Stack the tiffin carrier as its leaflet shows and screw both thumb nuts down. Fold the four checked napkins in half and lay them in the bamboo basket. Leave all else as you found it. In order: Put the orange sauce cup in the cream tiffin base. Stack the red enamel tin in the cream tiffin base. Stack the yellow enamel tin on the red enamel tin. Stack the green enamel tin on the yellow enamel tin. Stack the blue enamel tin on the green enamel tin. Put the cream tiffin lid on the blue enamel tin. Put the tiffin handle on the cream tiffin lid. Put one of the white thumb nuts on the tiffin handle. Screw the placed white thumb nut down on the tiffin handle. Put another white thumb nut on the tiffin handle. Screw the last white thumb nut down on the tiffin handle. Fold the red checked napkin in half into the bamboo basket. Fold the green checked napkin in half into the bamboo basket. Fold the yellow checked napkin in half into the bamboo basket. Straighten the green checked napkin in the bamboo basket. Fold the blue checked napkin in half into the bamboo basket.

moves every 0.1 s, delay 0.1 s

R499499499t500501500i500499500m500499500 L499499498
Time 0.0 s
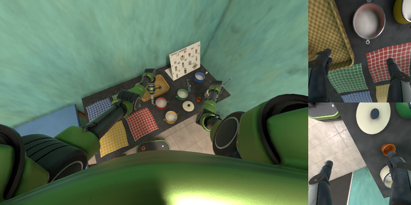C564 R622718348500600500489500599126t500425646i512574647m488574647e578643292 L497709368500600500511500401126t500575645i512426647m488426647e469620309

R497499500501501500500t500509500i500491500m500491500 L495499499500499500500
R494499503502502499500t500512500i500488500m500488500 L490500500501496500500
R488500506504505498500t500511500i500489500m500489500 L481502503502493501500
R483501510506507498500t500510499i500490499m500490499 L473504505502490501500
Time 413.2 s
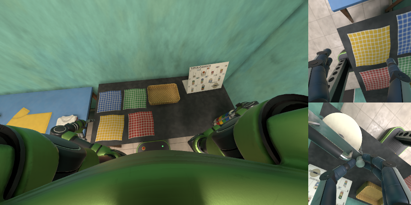C564 R649684315500600500431500427017t500482644i512515646m488516646e566654259 L379699288500600500524500597126t500575645i512426647m488426647e453654238

Rt500501500i500503500m500503500
Rt500499501i500503500
Rt500498501
Rt500498501
Ri500501500m500501500
Rt500499500
hold
R500499499500498500500
R500499499500494500500
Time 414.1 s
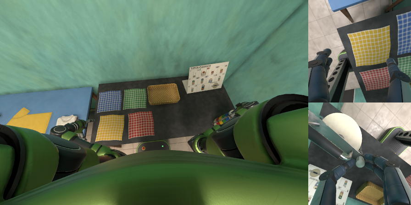C564 R649684315500600500431500427023t500480645i512519646m488519646e566654259 L379699288500600500524500597126t500575645i512426647m488426647e453654238

R499499499500489500500
R499500499500483500500
R499500499500478500500
R500499499501476500500
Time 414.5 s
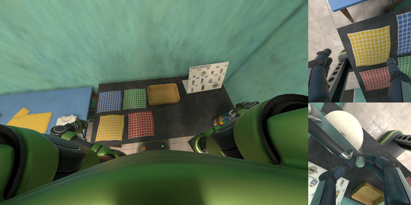C564 R649684315500600500442500419023t500480645i512519646m488519646e567654259 L379699288500600500524500597126t500575645i512426647m488426647e453654238

R500499500501475500500
R500499500501475500500
R499499500500474500500
R499499499500474500500
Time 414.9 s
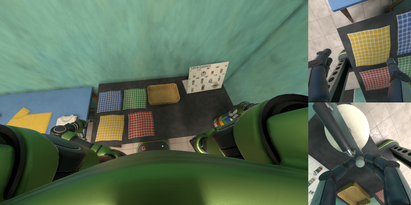C564 R649684315500600500467500406023t500480645i512519646m488519646e570653260 L379699288500600500524500597126t500575645i512426647m488426647e453654238

R499499499500477500500
R500499499500481500500
R500499499500486500500
hold
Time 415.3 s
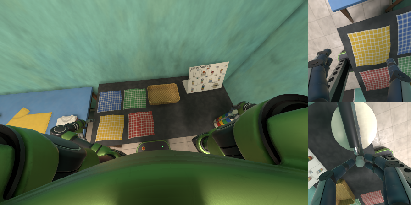C564 R648684315500600500491500400023t500480645i512519646m488519646e573653261 L379699288500600500524500597126t500575645i512426647m488426647e453654238

hold
hold
hold
hold
hold
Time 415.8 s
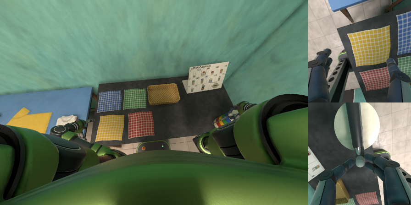C564 R648684315500600500496500400023t500480645i512519646m488519646e573653261 L379699288500600500524500597126t500575645i512426647m488426647e453654238

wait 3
Rt500503500i500497500m500497500
Rt500505500i500496500m500495500
Ri500496500
R500499500t500505500i500496500m500495500
Rt500499500i500496500m500495500
Rt500499500i500496500m500495500
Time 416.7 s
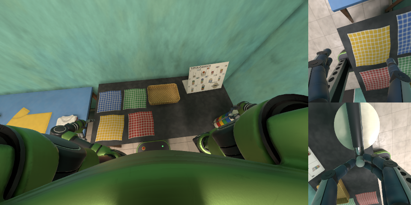C564 R648684315500600500496500400013t500485646i512514646m488514647e573653261 L379699288500600500524500597126t500575645i512426647m488426647e453654238

Ri500496500m500500499
Rt500503499i500499499m500497499
Rt500509497i500495498m500493497
Rt500514494i500491496m500488496
Ri500490496
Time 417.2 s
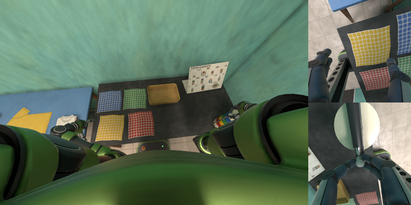C564 R648684315500600500496500400010t500485645i512512646m488513647e573653262 L379699288500600500524500597126t500575645i512426647m488426647e453654238

hold
Rt500511496
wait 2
R499499499501502500500
R500499499501504500500
R500499499500505500500
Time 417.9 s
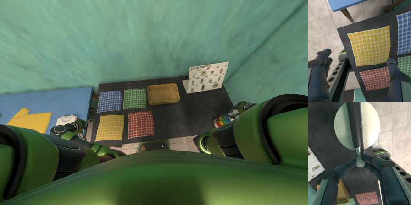C564 R648684315500600500495500400009t500486645i512511646m488512647e573653261 L379699288500600500524500597126t500575645i512426647m488426647e453654238

R500499499500506500500
R500499499500506500500t500512495m500488495
R500499499500506500500t500514494i500490496m500486494
R500499499500506500500t500516493i500488495m500484493
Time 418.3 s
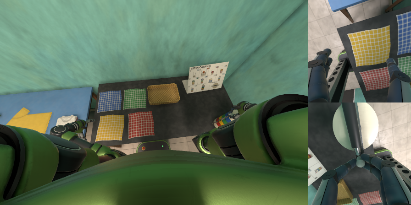C564 R649684315500600500489500401009t500486645i512511646m488512647e573653261 L379699288500600500524500597126t500575645i512426647m488426647e453654238

R500499499500506500500t500516492
R500498499501506500500
hold
R500498499500503500500
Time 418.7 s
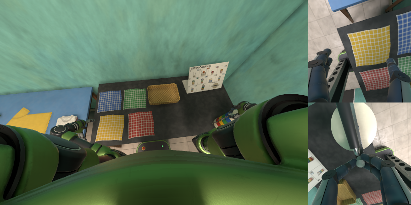C564 R649684315500600500483500401008t500487644i512510646m488512647e572653261 L379699288500600500524500597126t500575645i512426647m488426647e453654238

R500498499500503500500
R499499499500500500500
hold
hold
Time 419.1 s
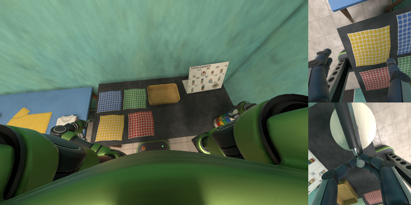C564 R648684315500600500482500402008t500486644i512510646m488512646e572653261 L378699288500600500524500597126t500575645i512426647m488426647e453654238

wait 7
Rt500512495i500492497m500487495
Rt500504498i500497499m500496498
Rt500499500i500501500m500501500
Rt500498500i500502500m500502500
Rt500497500i500504500m500503500
Rt500497500i500505500m500504500
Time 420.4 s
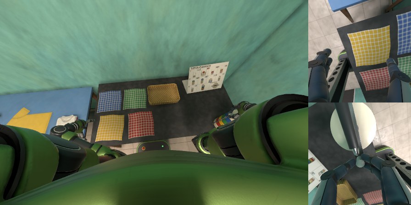C564 R648684315499600500482500402014t500483645i512512646m488515647e572653261 L378699288500600500524500597126t500575645i512426647m488426647e453654238

Rt500495500i500508500m500506500
Rt500497501i500508501
Ri500505501
hold
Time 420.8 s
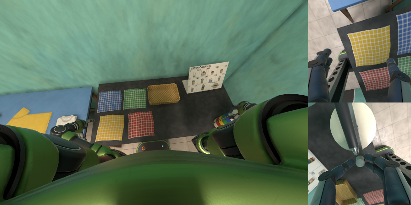C564 R648684315499600500482500402025t500479646i512521647m488520647e572653261 L379699288500600500524500597126t500575645i512426647m488426647e453654238

hold
Rt500499500
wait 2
R500495499
R500491499
R500484499
R499479499
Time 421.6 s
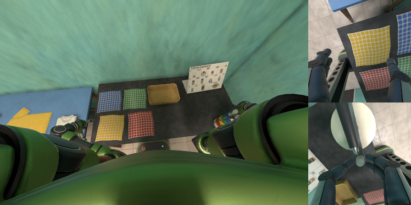C564 R649682315500600500482500402026t500478646i512521647m488520647e572653261 L379699288500600500524500597126t500575645i512426647m488426647e453654238

R497475499
R492473499
R480478500
R468485501
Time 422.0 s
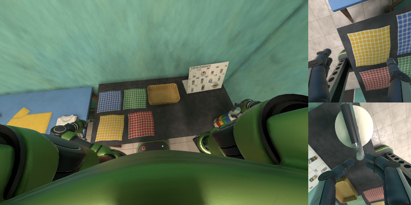C564 R647675315500600500482500402026t500478646i512521647m488520647e573653262 L378699288500600500524500597126t500575645i512426647m488426647e453654238

R457492502
R452496503
R450497503
R450498503
